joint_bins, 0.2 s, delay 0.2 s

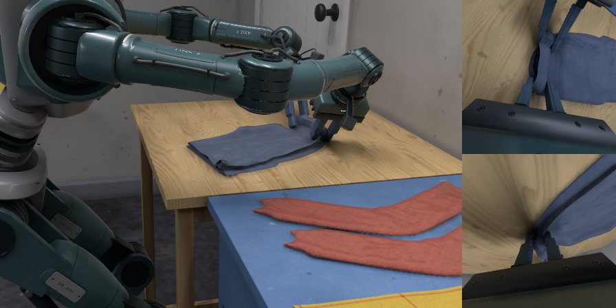R joints 81 29 -84 63 -65 75 -56, 565 -98 818, -10 55 -83, -99 4 15, 24. L joints 82 21 -86 69 -71 65 -36, 550 -4 818, -3 -57 -82, -97 -17 15, 25. Torso joints 269. Base. Camera 13 -1221 1212, 28 90 -34, 96 -29 2

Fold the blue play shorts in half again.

128 128 128 128 128 128 128 54 128 128 128 128 128 128 128 50 128 128 128 128
